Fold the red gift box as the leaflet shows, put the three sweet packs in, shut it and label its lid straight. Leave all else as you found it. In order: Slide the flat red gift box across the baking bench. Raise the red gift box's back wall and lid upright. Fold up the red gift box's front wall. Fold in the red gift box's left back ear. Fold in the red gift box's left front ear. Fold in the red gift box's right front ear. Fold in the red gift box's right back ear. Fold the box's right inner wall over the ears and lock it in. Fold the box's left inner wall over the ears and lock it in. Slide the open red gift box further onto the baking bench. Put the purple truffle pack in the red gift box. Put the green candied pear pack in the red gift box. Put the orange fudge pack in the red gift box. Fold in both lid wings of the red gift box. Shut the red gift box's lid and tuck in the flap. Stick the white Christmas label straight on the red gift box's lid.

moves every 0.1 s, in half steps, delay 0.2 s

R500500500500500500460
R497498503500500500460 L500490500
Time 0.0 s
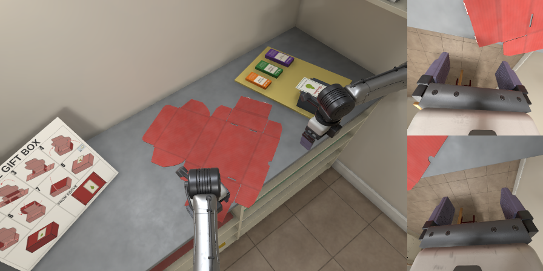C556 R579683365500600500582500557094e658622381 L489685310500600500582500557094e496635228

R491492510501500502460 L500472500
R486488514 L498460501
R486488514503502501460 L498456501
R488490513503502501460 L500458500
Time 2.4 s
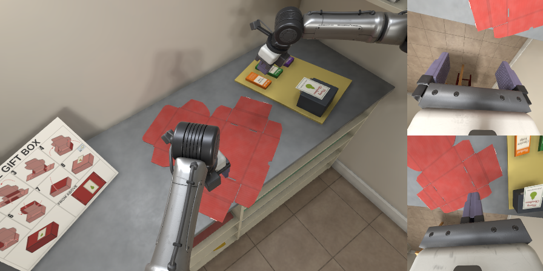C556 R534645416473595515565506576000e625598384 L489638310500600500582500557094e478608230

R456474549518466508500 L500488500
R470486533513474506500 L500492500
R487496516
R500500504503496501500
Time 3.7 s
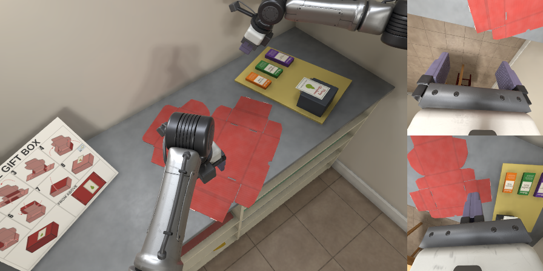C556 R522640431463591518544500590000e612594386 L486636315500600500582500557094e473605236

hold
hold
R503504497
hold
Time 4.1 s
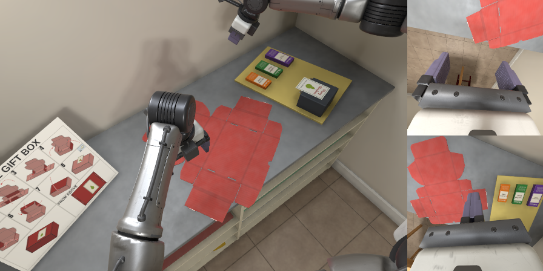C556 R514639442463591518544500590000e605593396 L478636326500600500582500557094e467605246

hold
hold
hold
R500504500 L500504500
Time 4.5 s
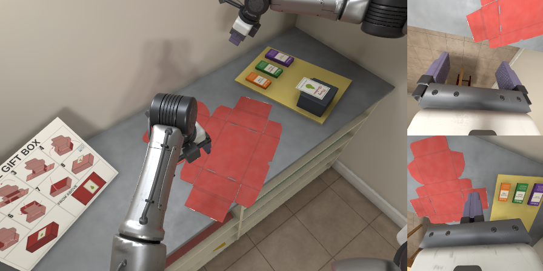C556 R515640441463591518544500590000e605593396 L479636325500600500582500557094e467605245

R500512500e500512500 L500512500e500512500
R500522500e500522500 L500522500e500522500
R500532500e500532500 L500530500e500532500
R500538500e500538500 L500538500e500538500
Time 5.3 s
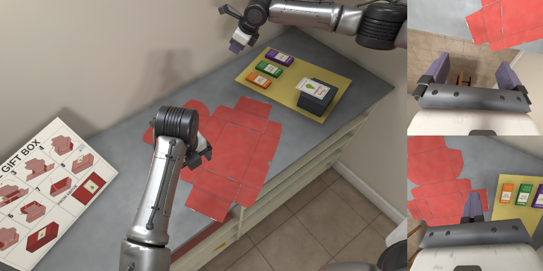C556 R515650441463591518544500590000e605602396 L479647325500600500582500557094e467614245

R500544500e500544500 L500544500e500544500
R500542500e500544500 L500542500e500544500
R500544500e500544500 L500544500e500542500
R500544500e500544500 L500544500e500544500
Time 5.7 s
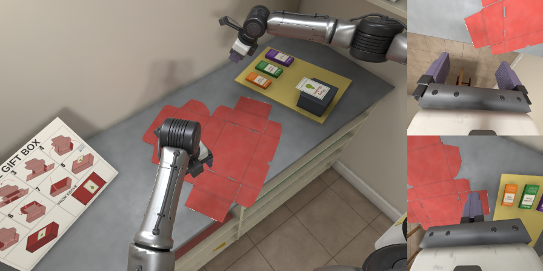C556 R515660441463591518544500590000e605612396 L479657325500600500582500557094e467624245

R500544500e500544500 L500544500e500544500
R499544498e500544500 L500544500e500544500
R500542500e501544502 L500542500e500544500
R500544500e501544502 L500542500e500546500
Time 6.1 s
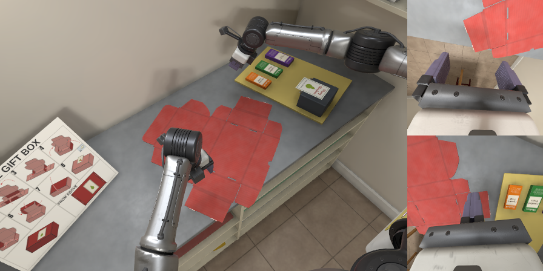C556 R515670441463591518544500590000e605623395 L479667325500600500582500557094e467635245

R500544500e500546500 L500544500e500546500
R500546500e500546500 L500546500e500546500
R500546500e500546500 L500546500e500546500
R500548500e500546500 L500548500e500546500
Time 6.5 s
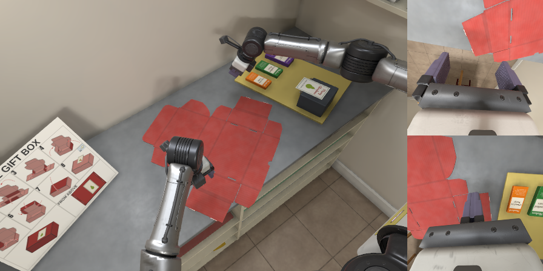C556 R515678441463591518544500590000e605630396 L479675325500600500582500557094e467642245

R500544500e500546500 L500544500e500544500
R500544500e500544500 L500544500e500544500
R500542500e500544500 L500542500e500544500
R500544500e500544500 L500544500e500544500
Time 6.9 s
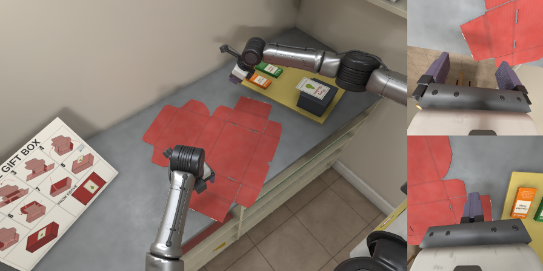C556 R515688441463591518544500590000e605640395 L479684325500600500582500557094e467652245

R500544500e500544500 L500544500e500544500
R500542500e501544502 L500542500e500544500
R500536500e503540503 L500536500e498542501
R500528500e503534503 L500528500e498536501
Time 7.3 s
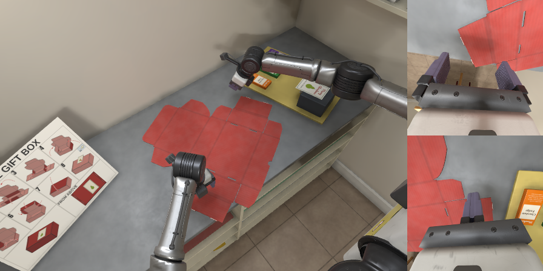C556 R515697441463591518544500590000e605649395 L479694325500600500582500557094e467661245

R501516502e501522502 L500516500e500522500
L500506500
R500502500
hold
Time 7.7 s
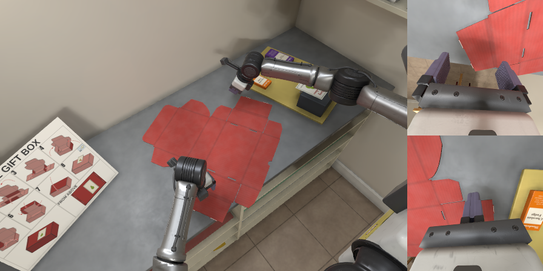C556 R515702441463591518544500590000e605656396 L479698325500600500582500557094e467668245

hold
hold
R498524505
R498546507
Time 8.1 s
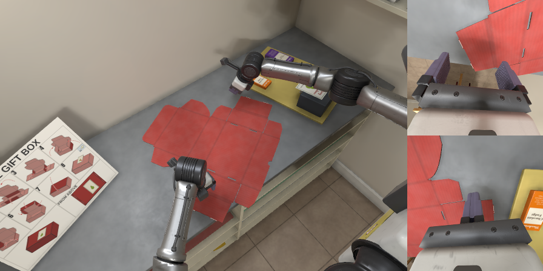C556 R515702441463591518544500590000e605656396 L479698325500600500582500557094e467668245

R499556503
R500546500
R502528499
hold
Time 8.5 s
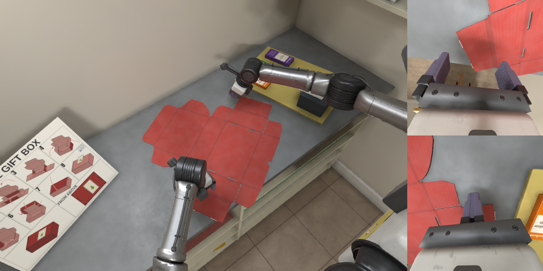C556 R515711442463591518544500590000e603659394 L479698325500600500582500557094e467668245

R500502500
hold
hold
hold
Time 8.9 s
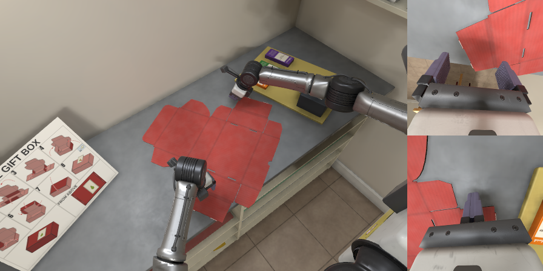C556 R515713442463591518544500590000e602661393 L479698325500600500582500557094e467668245

R500504500
R500510500
R502514499
R502512499
R501512502
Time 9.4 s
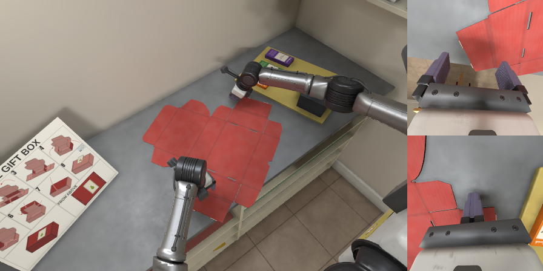C556 R515715442463591518544500590000e602661392 L479698325500600500582500557094e467668245

R500512500
R500512500
R502514499
R500500500
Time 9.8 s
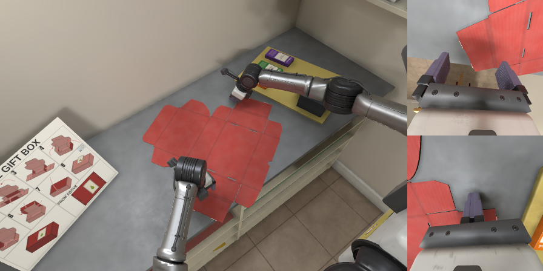C556 R515716442463591518544500590000e602662392 L479698325500600500582500557094e467668245

hold
hold
hold
hold
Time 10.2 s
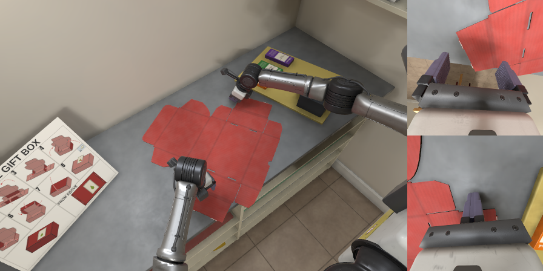C556 R515716442463591518544500590000e601662392 L479699325500600500582500557094e467668245

hold
R527502486500508500500
R553502471500514500500
R576506463499520498500
R577504454497522499500
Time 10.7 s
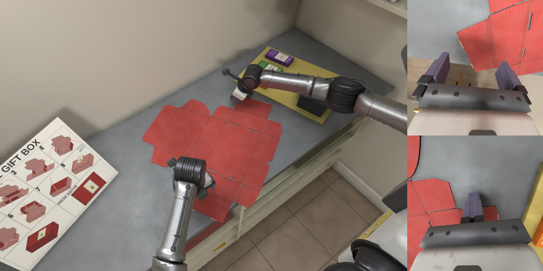C556 R518716440464591520547500588000e605663393 L478698325500600500582500557094e467668245

R576504446498524501500
R576504441500526500500
R575504439499528498500e578512513
R572504436499526498500e567510509
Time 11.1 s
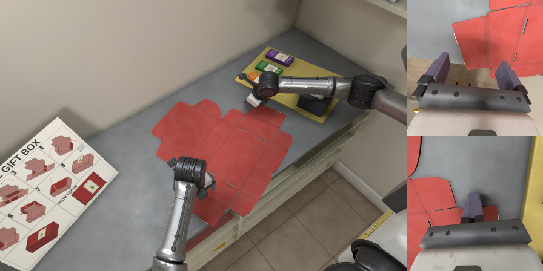C556 R533716431467591525561500580000e626668400 L479698325500600500582500557094e467668245

R567504434497526499500e559514503
R565504428498526501500e553518499
R549504443500522500500
R527504469
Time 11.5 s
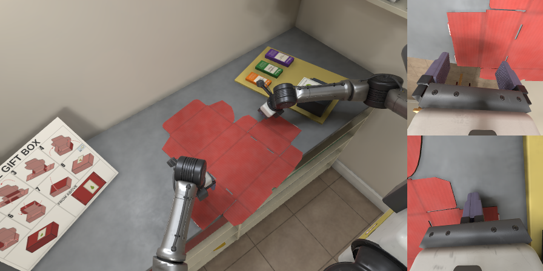C556 R547716418473591530575500567000e641671402 L479698325500600500582500557094e467668245

hold
hold
hold
R494472502504498499513
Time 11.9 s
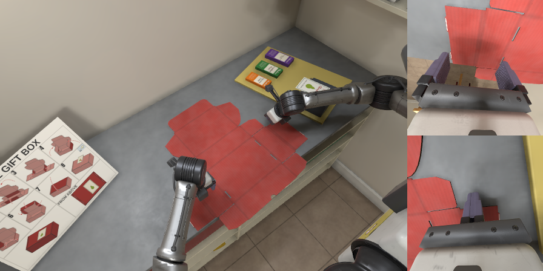C556 R552716412475591533579500561000e646673402 L479698325500600500582500557094e467668245

R489442504509492496500
R490430497520486497500
R497442482526482496500
R504454471530480495500
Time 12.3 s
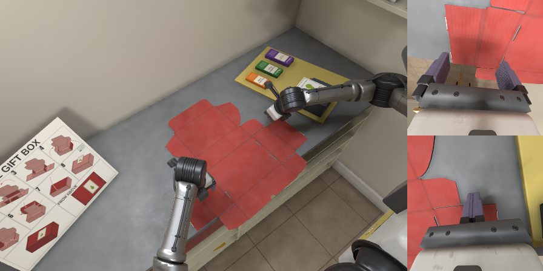C556 R551707412474589538576494565008e644669404 L479698325500600500582500557094e467668245

R503456469532478494500
R501456470532478494500e493472509
R501456470532478494500
R502458467532478494500
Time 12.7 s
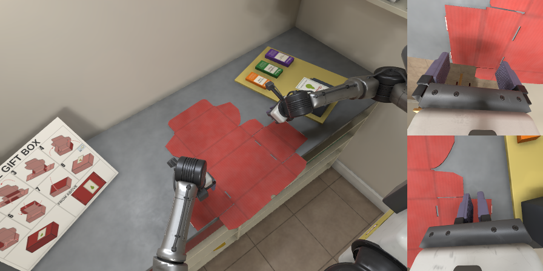C556 R551698406471580553565476572013e643664405 L479698325500600500582500557094e467668245

R502462465532478494500
R502464465532478494500
R503468463532478494500
R502472461532478494500
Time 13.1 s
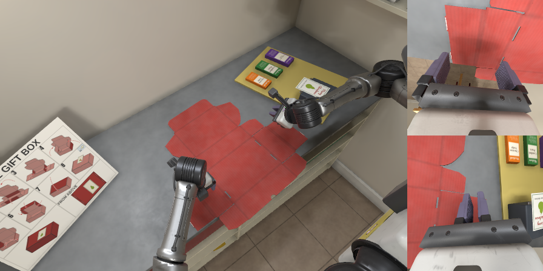C556 R552690400465569564553459574013e642661406 L479699325500600500582500557094e467668245

R502476461530478495500
R502482461530478495500
R503488458532478494503e478486500
R502496454532480494500e474490499
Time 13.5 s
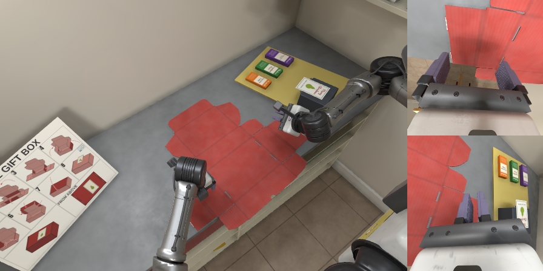C556 R552685392457555571540441570013e639658407 L479699325500600500582500557094e467668245

R501498452533478496505e473494497
R503502452533478496500e473498495
R504504449532478494505e470498494
R504504447530478495500e464498490
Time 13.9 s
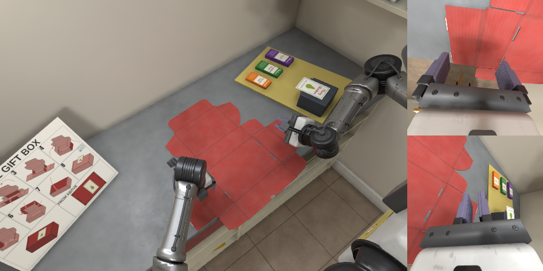C556 R553684381446538575525422557018e633655406 L479699325500600500582500557094e467668245

R502506444530478495503e460500490
R505506440532480494500e452502486
R506506436532478494504e450506480
R504508430532478494500e457528478
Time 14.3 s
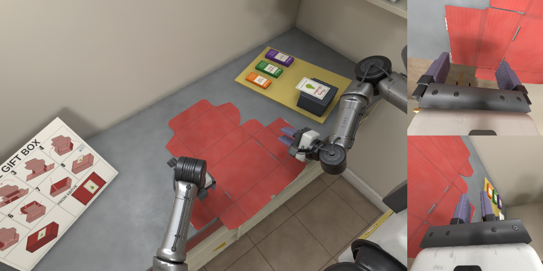C556 R554685369435523573514410541023e624655404 L479699325500600500582500557094e467668245

R504512426530478495504e469552473
R506526421530480495500e480580465
R507542418528480496503e493596458
R508562420525482497500e509610450
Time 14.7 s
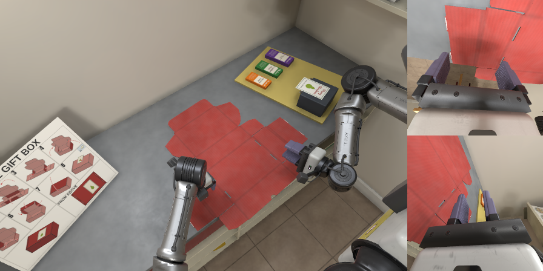C556 R555687354425511566505403522031e617665399 L479698325500600500582500557094e467668245

R508574424521486499503e524614444
R508584431518488497500e539614438
R508588435514490497503e551606436
R507592440512492498500e562602432
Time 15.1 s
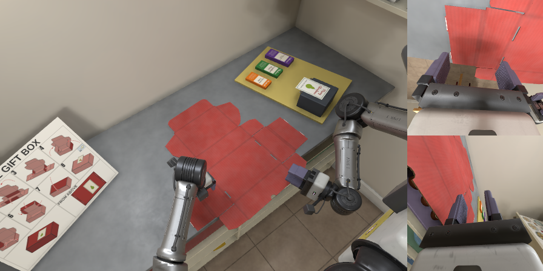C556 R556702339419502558502400507037e621688388 L479698325500600500582500557094e467668245

R507584444508494499500e562586432
R506556464504496499500e542552454
R501522487502498499500e520518484
Re503502501
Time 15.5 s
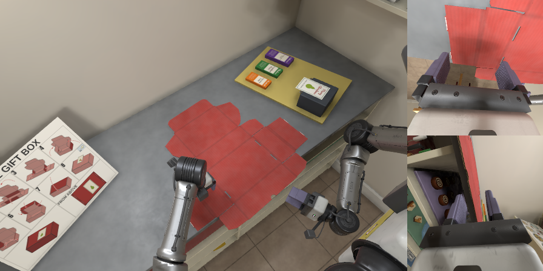C556 R557717328417500555500400500040e630703377 L479698325500600500582500557094e467668245

hold
R499500503500502500494 L498494501502500499496
R495500508500514500500e507518480 L482474504509498490500
R487500516500526500489e514534458 L465450509516494481492
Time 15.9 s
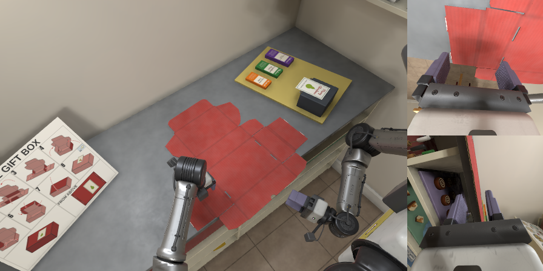C556 R557718328416500555500400500040e632706374 L479698325500600500582500557094e467668245

R483500517498534501500e515542443 L454440509519492478500
R482500520500536500484e510540441 L452446510521494477496
R481500524500532500500e507534446 L456456513521494477500
R479500529500526500495e506526455 L456464513521494475496
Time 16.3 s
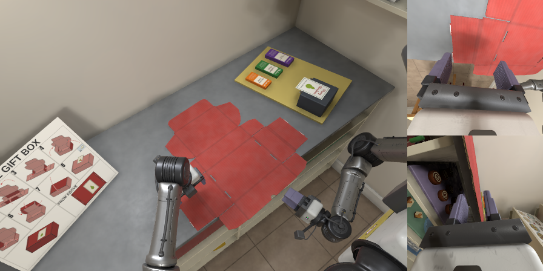C556 R554718331428500569501400500030e634711367 L472689326512599511579483559082e466665243

R471500537500516500500e513518467 L456474513521494477500
R467500542500506500480e510508486 L456482513521494477496
R479500529 L456490513521492477500
R492500512 L456496513523492476496
